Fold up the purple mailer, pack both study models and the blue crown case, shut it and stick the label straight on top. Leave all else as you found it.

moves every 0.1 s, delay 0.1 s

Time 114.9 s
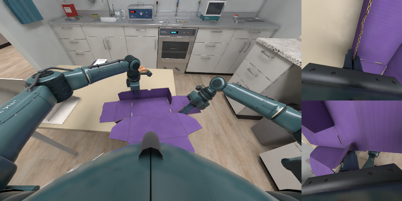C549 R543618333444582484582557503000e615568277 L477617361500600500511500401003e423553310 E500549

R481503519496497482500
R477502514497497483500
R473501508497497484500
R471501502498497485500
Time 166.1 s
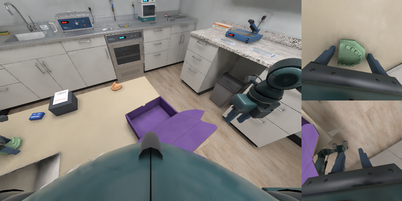C549 R582591302500600499600500500040e633540248 L325637290500600500586500449089e364542241 E500549

L500500500500500500500
hold
hold
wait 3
L500477500
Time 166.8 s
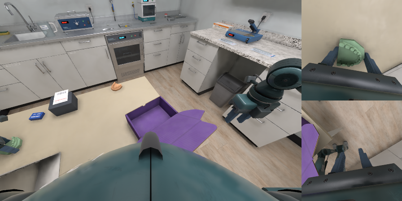C549 R582591302500600499600500500040e633540248 L326637290500600500586500450072e364541241 E500549

L501454501
L504445503
L511450508500501500500e500497482
L522464519500502499500e499501493
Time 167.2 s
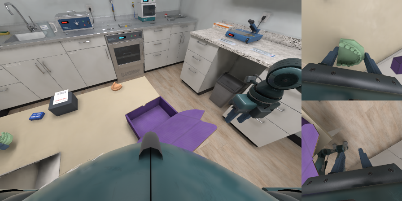C549 R582591302500600499600500500040e633540249 L326621291499600500586501449072e364538233 E500549

L533479528499503499500
L540491534499504500500
L541498535500504500500
L541500535500503499500
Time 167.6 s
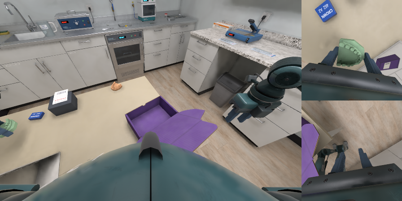C549 R582590302500600499600500500040e633540248 L339609302499600500584500446072e364538234 E500549

L542500536500503499500
L541500535500504500500e502501528
L542500535501504500500e503500531
L541500535501504500500e505501533
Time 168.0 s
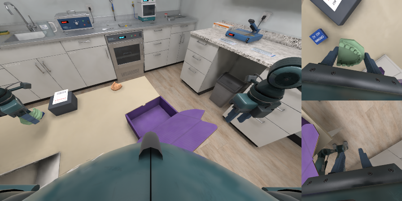C549 R582591302500600499600500500040e633540248 L357610318500600499581500441072e365540245 E500549

L542499535500504500500e508502535
L542499534500504500500e510502536
L542500531500504499500e512502535
L547499525500504499500e512502530
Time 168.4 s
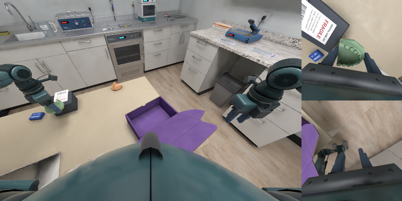C549 R582591302500600499600500500040e633540248 L376610333499600500577500437072e368541260 E500549

L550499516501504500500e510501523
L552500504501504500500e508500517
L553499495500503500500
L554500490500503500500
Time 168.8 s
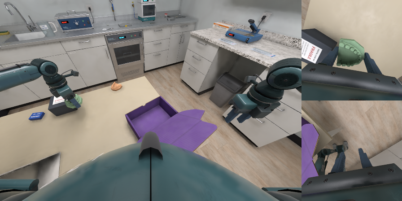C549 R582591302500600499600500500040e633540248 L397610341500600500573500432072e373541271 E500549

L552500490500504499500
L552500490500504499500
L553500489499504499500
L554500489499504500500e516500523
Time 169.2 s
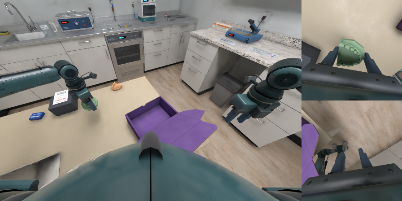C549 R582591302500600499600500500040e633540248 L421610336500600501570501428072e376542277 E500549

L553500489500504500500e519498525
L553499489500504499500
L553499489500503499500
L553499489500503500500
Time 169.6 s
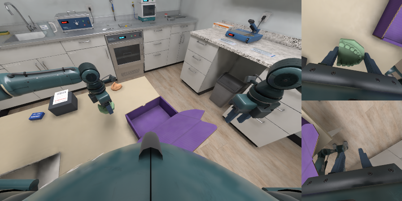C549 R582591302500600499600500500040e633540248 L444610331500600500565500424072e385542288 E500549

L553500489500504500500
L553500489500504500500e537503527
L553500489500504500500e538501525
L550502490500503499500e540503522
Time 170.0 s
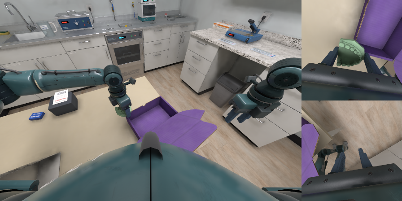C549 R582591302500600499600500500040e633540248 L468610327499600500561501421072e399544300 E500549

L543504491500503499500e536504517
L526503494
L509501498
L500500500
